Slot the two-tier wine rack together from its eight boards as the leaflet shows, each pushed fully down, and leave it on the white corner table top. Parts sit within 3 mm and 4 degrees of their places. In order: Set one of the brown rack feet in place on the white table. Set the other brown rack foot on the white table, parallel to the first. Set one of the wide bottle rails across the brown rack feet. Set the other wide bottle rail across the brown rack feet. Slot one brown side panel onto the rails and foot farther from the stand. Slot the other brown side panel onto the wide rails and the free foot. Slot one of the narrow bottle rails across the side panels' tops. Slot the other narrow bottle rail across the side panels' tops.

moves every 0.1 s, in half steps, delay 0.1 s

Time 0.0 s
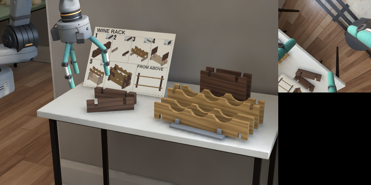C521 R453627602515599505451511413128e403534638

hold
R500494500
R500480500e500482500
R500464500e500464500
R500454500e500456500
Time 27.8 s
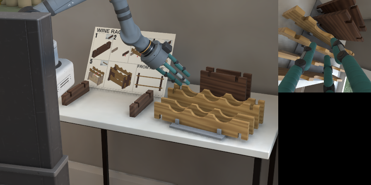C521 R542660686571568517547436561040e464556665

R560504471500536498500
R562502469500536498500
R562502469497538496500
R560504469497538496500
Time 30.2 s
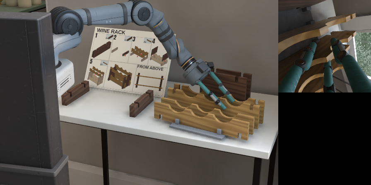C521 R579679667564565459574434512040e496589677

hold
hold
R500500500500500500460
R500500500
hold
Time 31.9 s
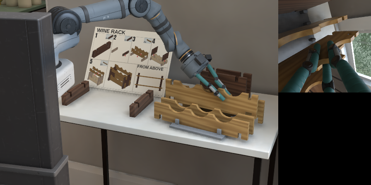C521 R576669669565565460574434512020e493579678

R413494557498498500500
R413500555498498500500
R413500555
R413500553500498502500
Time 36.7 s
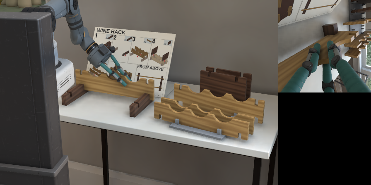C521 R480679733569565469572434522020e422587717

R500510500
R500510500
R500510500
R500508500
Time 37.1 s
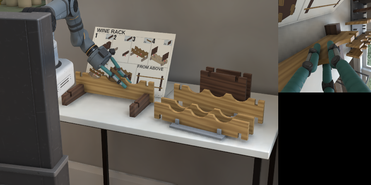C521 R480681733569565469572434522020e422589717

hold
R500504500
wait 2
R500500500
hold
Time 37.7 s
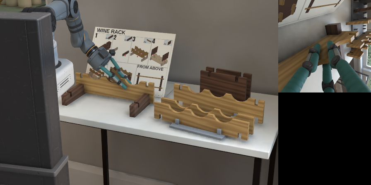C521 R480682732569565469572434523020e422590717

hold
hold
R500498500
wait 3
R500500500500500500520
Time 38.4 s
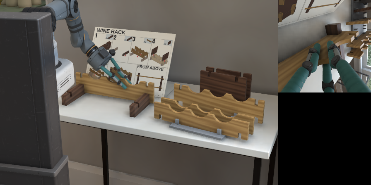C521 R480682732569565469572434522020e422590717

hold
hold
hold
hold
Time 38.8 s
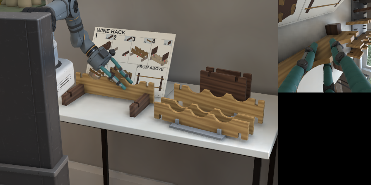C521 R480682732569565469572434522039e422590717

hold
R500496500
R500478500
R500454500
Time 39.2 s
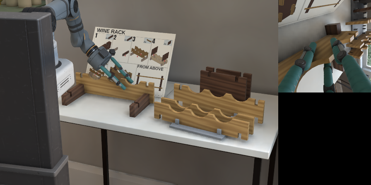C521 R480681732569565469572434522040e422590717

R502430498
R513418492
R541428480498502498500
R570448465498504498500
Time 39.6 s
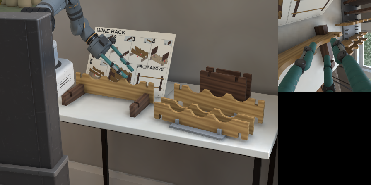C521 R482666732569565469572434522040e422576715

R591474458498506498500
R598494455497506496500
R598502453497506496500
R594500454499504496500
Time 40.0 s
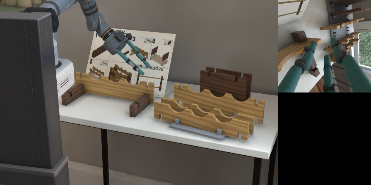C521 R502661722569564466572433521040e435570711

R596500453500504498500
R596500453500504498500
R598500453499504496500
R596500455499504496500
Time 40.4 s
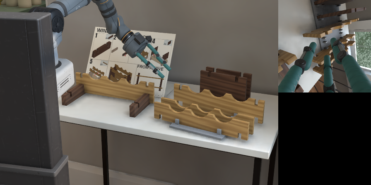C521 R523661712569562463571432518040e450571706

R596500455500504498500
R596500455500504498500
R598502453500504498500
R596500455499504496500
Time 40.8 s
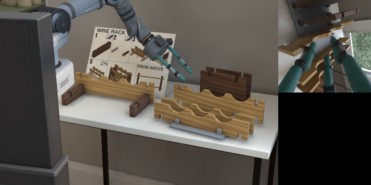C521 R545661701568561459571431516040e466574700

R593500458
R584502463500502498500
R559510473
R532518487500500498500
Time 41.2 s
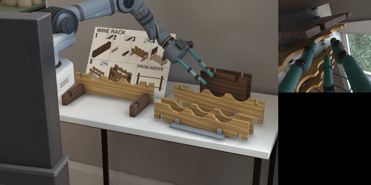C521 R564662692568559456570431514040e479580693

R510512499
hold
hold
hold
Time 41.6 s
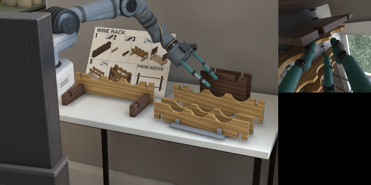C521 R566664691568559456570430515040e482584692

R502512502
R502526502
R502538500
R500542502
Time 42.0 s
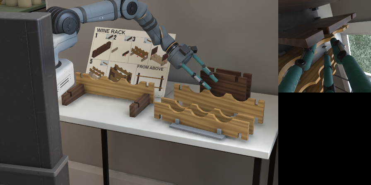C521 R567668691568559456570430515040e483586692

R500544502
R500544500
R500540500
R500530502
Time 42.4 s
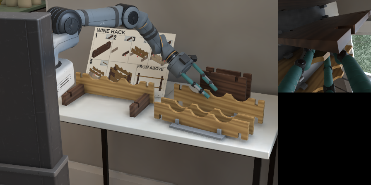C521 R567677691568559456570430515040e483596692

R500516502
hold
hold
R500500500502500500460
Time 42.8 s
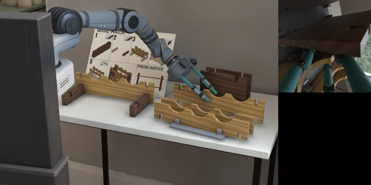C521 R567680691568559456570430515040e484600692

hold
hold
hold
hold
hold
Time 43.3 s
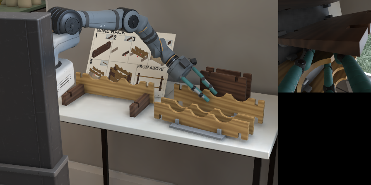C521 R567680691568559457570430514040e484599692

hold
hold
hold
hold
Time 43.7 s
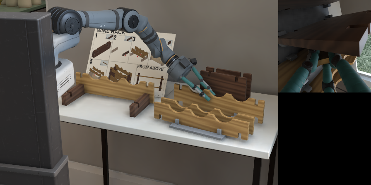C521 R567680691568559457570430514021e484599692

hold
hold
R500496500
R500480500
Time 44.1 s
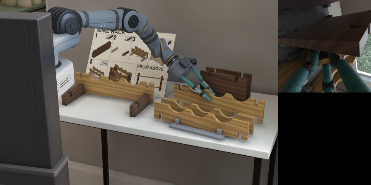C521 R567680691568559457570430514020e484599692

R500456500
R500430500
R498412500
R488404502498500500500
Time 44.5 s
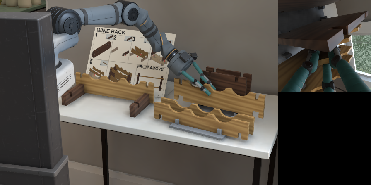C521 R567672691568559458570430514020e483590692

R472408504
R443436510498500498500
R414466517498498498500
R398488521
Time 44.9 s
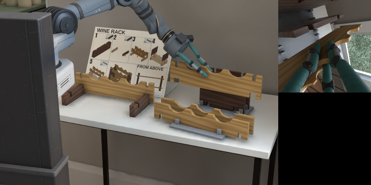C521 R561654692568560458570430515020e477572692

R394500520498498498500
R395506518
R393506518498498500500
R394504520498498500500
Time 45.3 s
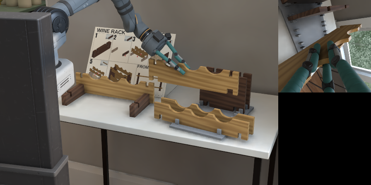C521 R538654697570559460569429517020e462565697

R394504520498498500500
R394506520498498500500
R394508520498498500500
R396506519498496498500
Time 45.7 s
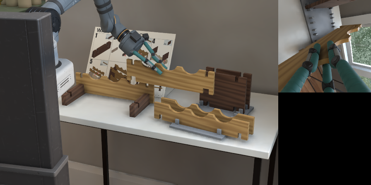C521 R515655701571559461569430519020e446561702

R394506520
R394504520500498500500
R396506521500496500500
R396506519
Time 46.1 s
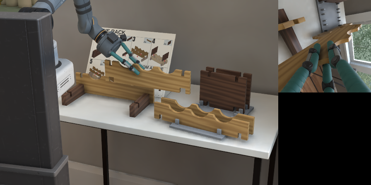C521 R492656706572559463568429521020e429561707

R396506519498498498500
R396506521498496500500
R396506521500496500500
R398508519500496500500
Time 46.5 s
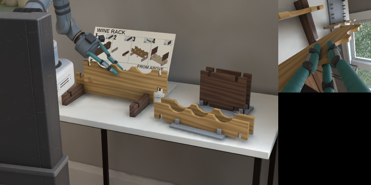C521 R469658710573558465567429523020e411562709

R404514518
R429528513500498500500
R457542508500498500500
R481544505
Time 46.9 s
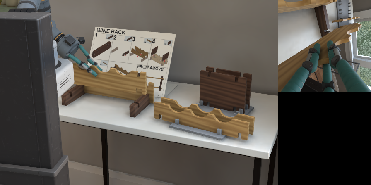C521 R449661714574558466567429524020e395567710

R494536503
R500518500
R500504498
hold
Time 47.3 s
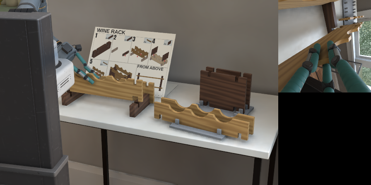C521 R446669715574558467566429524020e393573712

hold
hold
R502500500
R502504500
R502508500
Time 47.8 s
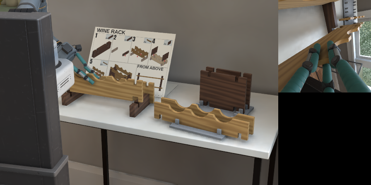C521 R446669715574559467567430524020e393573712

R500510500
R498510500
R498510500
R500510500
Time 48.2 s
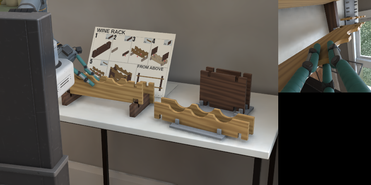C521 R446672715574559467567430524020e393575713

R500510500
R500508500
R500508500
R500510500
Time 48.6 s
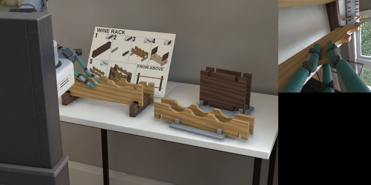C521 R446674715574558467567430524020e393578713

R500510500
R500510500
R500510498
R500510498
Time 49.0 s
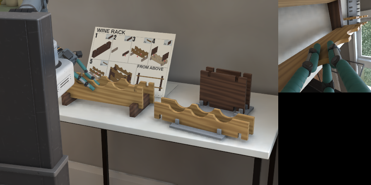C521 R446677715574559467567430525020e393580714

R500512500
R500512500
R502514500
R502514500
